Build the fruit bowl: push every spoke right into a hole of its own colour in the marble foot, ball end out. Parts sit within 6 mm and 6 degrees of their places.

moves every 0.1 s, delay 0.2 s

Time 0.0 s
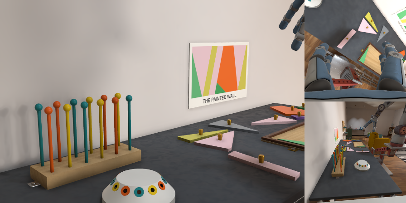C510 R584498448472590534515469594126t518426647i518574647m482574647r482426647e643392358

hold
B504500500
B514500500
B528500500
B541500501
B552500501
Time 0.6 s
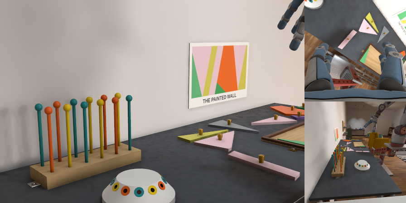C510 R580498445472590534515469594126t518426647i518574647m482574647r482426647e639392355

B560500501
B565500501
B566499501
B564499501
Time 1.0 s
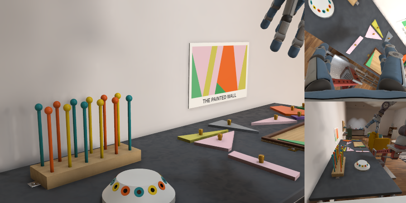C510 R562498429472590534515469594126t518426647i518574647m482574647r482426647e622392339

B558500501
B549500501
B537500500
B524500500
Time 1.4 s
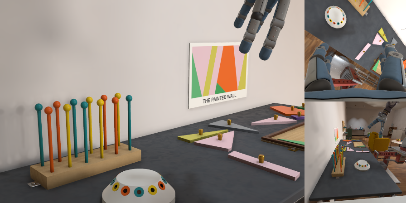C510 R544498412472590534515469594126t518426647i518574647m482574647r482426647e604392322

hold
hold
hold
hold
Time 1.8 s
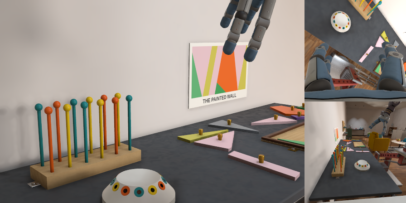C510 R539498408472590534515469594126t518426647i518574647m482574647r482426647e600392318

hold
hold
R496501501500498499500t500503500i500497500m500497500r500503500
R492503501500496498500t500507500i500493500m500493500r500507500
R488504502500494497500t500510500i500490500m500490500r500510500
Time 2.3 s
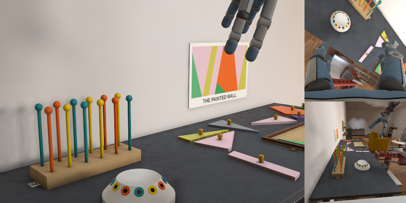C510 R539498408472590534514469594126t518427647i518573647m482573647r482427647e599392319

R485505501501493496500t500511500i500490500m500490500r500510500
R481507502501490494500t500509500i500490500m500490500r500510500
R477509502501488493500t500507500i500489500m500489500r500511500
R474510503501486492500t500505500i500489500m500489500r500511500
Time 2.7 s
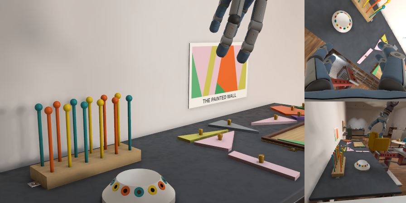C510 R533500409474591532502468595105t518440647i518561647m482561647r482439647e596391324

R472510503502485492500t500505500i500489500m500489500r500511500
R470512503503485492500t500506500i500489500m500489500r500511500
R469513501503485492500t500507500i500489500m500489500r500511500
R469513501504484491500t500508500i500489500m500489500r500511500
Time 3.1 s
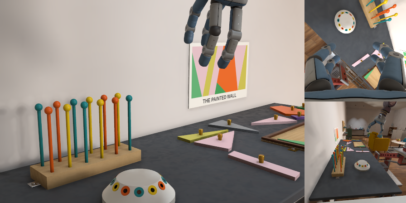C510 R522505410479593529479466592085t518446647i518548647m482548647r482452647e587392333

R469512500504484491500t500508500i500489500m500489500r500511500
R469513500504484492500t500509500i500488500m500488500r500512500
R469513499505485492500t500509500i500488500m500488500r500512500
R469513498505485492500t500509500i500488500m500488500r500512500
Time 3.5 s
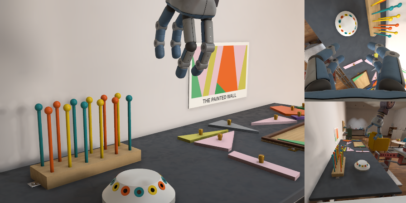C510 R509510410484594530454466582063t518456647i518535647m482535647r482465647e576395341

R468513497505485492500t500509500i500488500m500488500r500512500
R468514497505484493500t500510500i500489500m500489500r500511500
R468514496505484493500t500511500i500494500m500494500r500506500
R468514495506485493500t500512499i500495499m500495499r500505499
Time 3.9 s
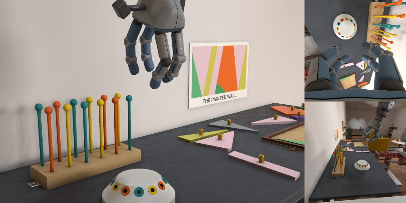C510 R496516409488593534434467567038t518468647i518521647m482521647r482479647e565399345

R468515494506485493500t500512499
R468515494506485493500t500502499i500495498m500495498r500505498
R468515494506485493500t500504499i500490497m500490497r500510497
R469515493507485493500t500501500i500500501m500500501r500500501
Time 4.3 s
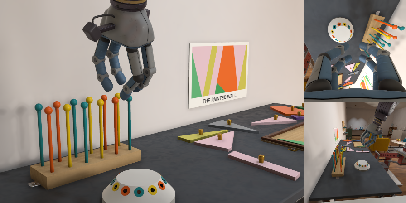C510 R483522408490592539418470549020t518481646i518516646m482516646r482484646e553404347

R469516493507485493500t500501500i500500501m500500501r500500501
R469516493507485494500t500506498i500495498m500495498r500505498
R470517494507486493500t500501501i500503501m500503501r500497501
R471517494508486493500t500501501i500504501m500504501r500496501
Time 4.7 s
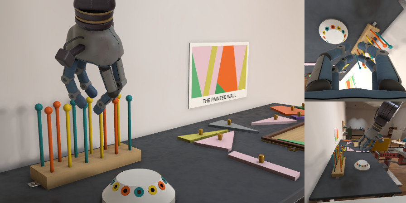C510 R470528405490588546407476527015t518482646i518513646m482513646r482487646e542410347

R472518496508485493500
R474517499509485492500
R476518502509487492500
R479517504508488492500
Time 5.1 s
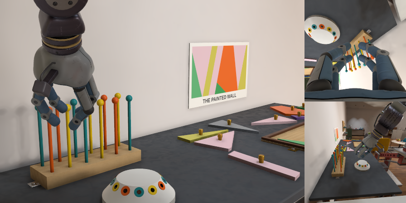C510 R459535404490584553401485505017t518483647i518516647m482516647r482484647e531418346

R482516506507489493500
R485514507507491494500
R487513507506492495500
R490510507504494497500
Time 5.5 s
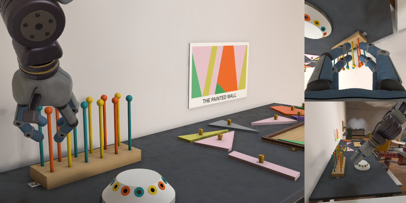C510 R451542406489579560401496488018t518483647i518516647m482516647r482484647e522426347

R493509509503496498500
R495507511
R497507513
R498505511
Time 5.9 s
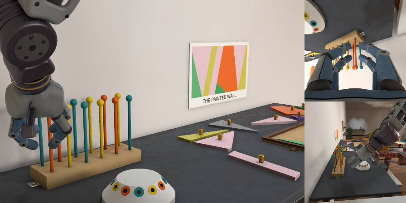C510 R447545410488577563402500482018t518483647i518516647m482516647r482484647e518430348

R499504508
hold
hold
R500500500
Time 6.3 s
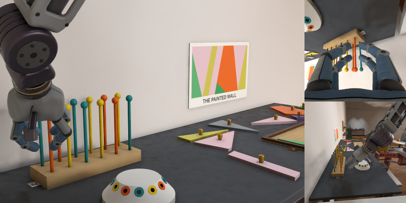C510 R447547413488577563402500482018t518483647i518516647m482516647r482484647e518432351

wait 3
R499503506
R498506512500500499500
R497510518
R497511521
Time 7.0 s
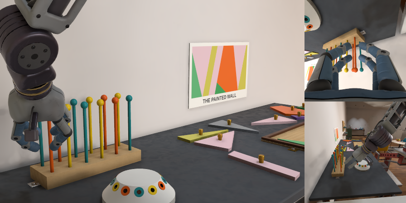C510 R446548416489577563402501482018t518483647i518516647m482516647r482484647e517434352

R497512522
R496510521
R497509518
R497507514
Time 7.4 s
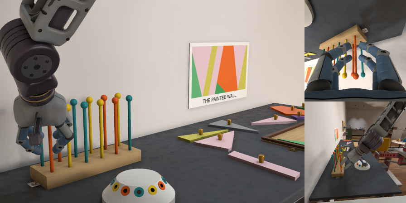C510 R445553424489577563402501482018t518483647i518516647m482516647r482484647e515439357

R498504509
R499502505
hold
hold
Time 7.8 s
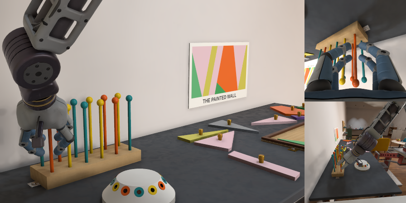C510 R444555429489577563402501482018t518483647i518516647m482516647r482484647e514442360

Rt500502500i500498500m500498500r500502500
Rt500505500i500495500m500495500r500505500
Rt500505500
Rt500505500i500495500m500495500r500505500
Rt500505500i500494500m500494500r500506500
Rt500505500
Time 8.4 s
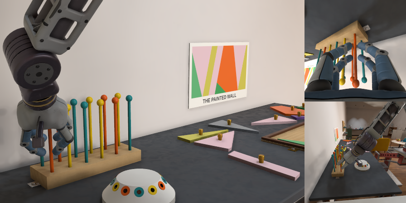C510 R444555429489577563402501482009t518488647i518512647m482512647r482488647e514442360

Rt500505500i500494500m500499500r500501500
Rt500501500i500498500m500497499r500503499
Rt500503498i500494497m500491496r500509496
R500497500t500507496i500488494m500485493r500515493
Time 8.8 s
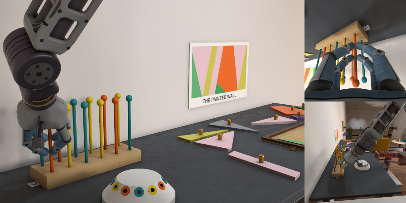C510 R444555429489577563402501482000t518493647i518507647m482511648r482489648e514442360

R500492500t500511494i500483490m500479490r500521490
R500484500t500504498i500493497m500489496r500511496
R500478500t500501500i500498499m500494498r500506498
R500475500t500500499i500499499
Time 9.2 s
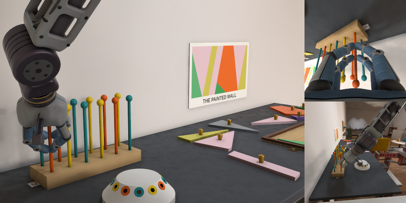C510 R444552429489577563402501482000t518494646i518505646m482509647r482491647e515440359

R501477500
R500485500t500501499r500507497
hold
hold
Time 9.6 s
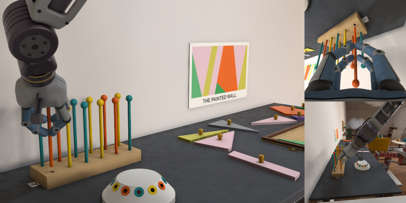C510 R444543429489577563402501482000t518492645i518506646m482510647r482490647e518435358

hold
R505493499498503501500t500502499i500497499
R512487497496507503500
R524485494493514506500
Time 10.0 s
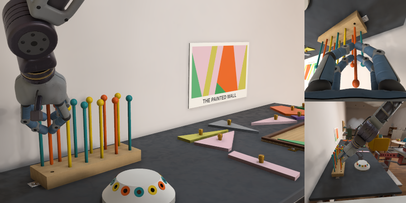C510 R445542428490577563401500483000t518492646i518506646m482510647r482490647e519434358

R535490490489521508500t500502500
R544493487486526510500
R547497485485529510500
R550499484484531510500
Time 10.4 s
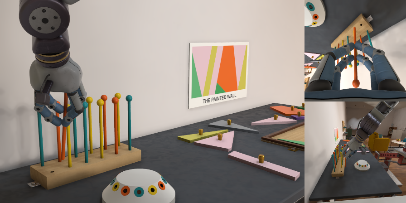C510 R458538424496584553401489511000t518493646i518506646m482510647r482490647e527425357

R551499485484532510500
R552499486485532509500
R551500487485532509500t500502499
R551499487485533509500
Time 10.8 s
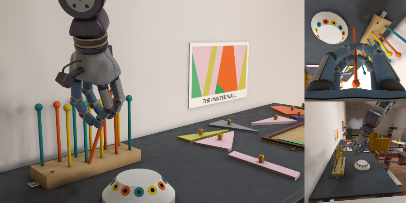C510 R479537417503594534418482555000t518493646i518506646m482510647r482490647e538416358

R550498486486533509500
R547497485486533509500
R546497485487533509500
R543498485487534509500
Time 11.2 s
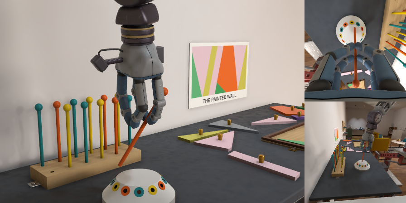C510 R499537411501599514455488588000t518493646i518506646m482510647r482490647e552408359

R541499484487535509500
R538500484488535508500
R536502484489535508500
R533506485490534508500
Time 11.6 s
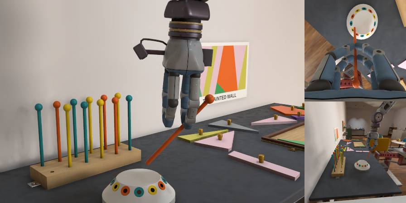C510 R516536403490600498504502600000t518493646i518506646m482510647r482490647e564403358

R531509487491533507500
R525510490493528505500
R518510493495522503500
R508511498497515502500
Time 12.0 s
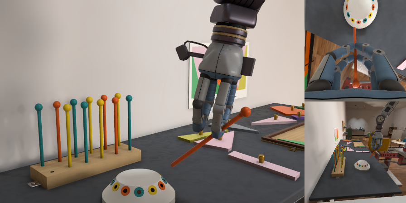C510 R528539398478597493547516587000t518493646i518506646m482510647r482490647e572400357

R499512502498509501500
R492512504
R490510505
R493506504
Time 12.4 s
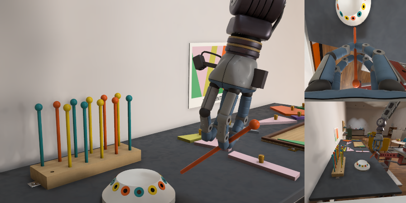C510 R529544398476597494559520578000t518493646i518506646m482510647r482490647e571402361

hold
hold
hold
R495503500
R490507501
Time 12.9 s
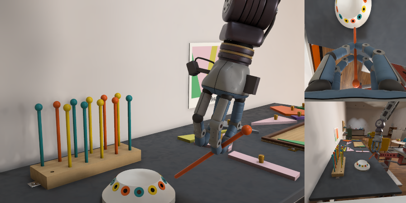C510 R527545399476597494559520578000t518493646i518506646m482510647r482490647e569403363

R487509502
R488509503
R490507504
R494505503
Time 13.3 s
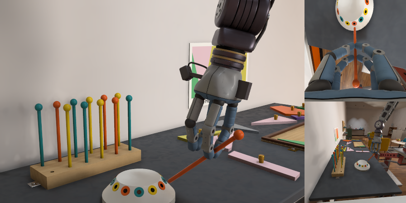C510 R522549400476597494559520578000t518493646i518506646m482510647r482490647e565405365

hold
R499501500
hold
R500500500
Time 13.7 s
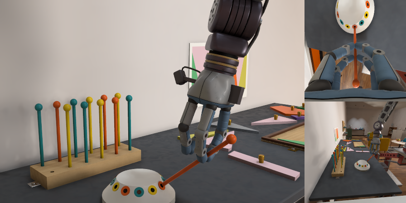C510 R521550400476597494559520578000t518493646i518506646m482510647r482490647e564407367

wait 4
R501500501
hold
hold
hold
R498501500
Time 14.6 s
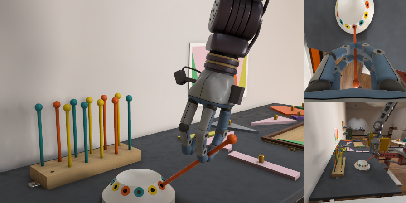C510 R521550401476597494559520578000t518493646i518506646m482510647r482490647e564407367

R497502500
R496503501
R495504502
R493507503
R491509504
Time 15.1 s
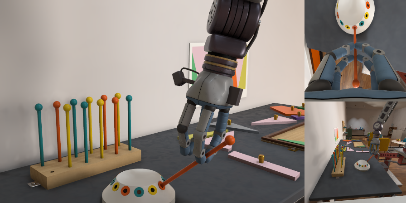C510 R520551401476597494559520578000t518493646i518506646m482510647r482490647e562408368

R491508504
R493506504
R495504503
R497503502
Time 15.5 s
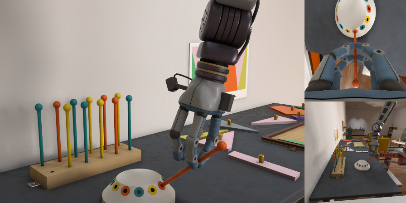C510 R516554402476597494559520578000t518493646i518506646m482510647r482490647e559410370

hold
hold
hold
Rt500499500i500500499m500496498r500504498
